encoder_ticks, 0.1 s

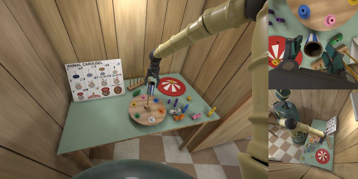R joints 130 13 27 95 -40 -47 55, 789 -104 132, 0 0 -100, 27 96 0, 74. Torso joints 580. Base. Head 3 43. Camera 133 4 674, 73 3 -68, 5 -100 0
3522,2194,2358,3133,1589,1511,2669,74,580,0,0,2048,2078,2536

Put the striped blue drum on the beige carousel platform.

3521,2194,2357,3133,1589,1511,2668,48,580,0,0,2048,2080,2537
